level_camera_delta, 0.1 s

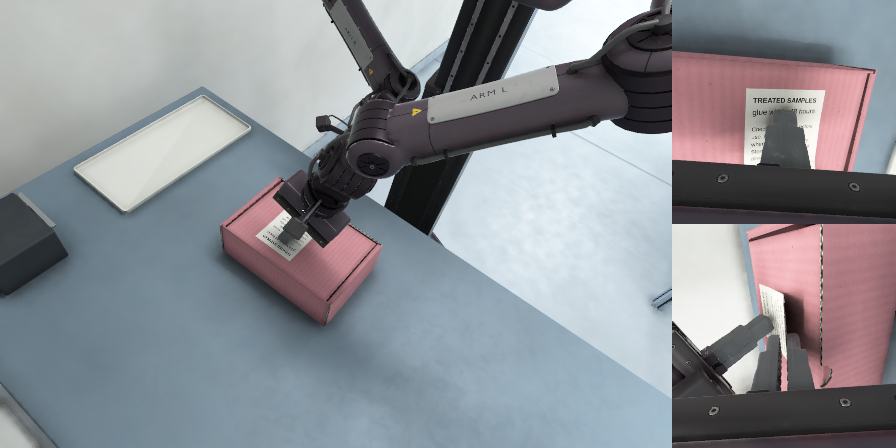R 44 633 516, -53 42 -73, 25 91 34, 5. L 3 637 449, -36 93 9, -76 -35 55, 0. Base. Camera 732, 11 79 60, 99 -13 0

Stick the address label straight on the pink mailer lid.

R501500501500500500507 L500501500 B500500500
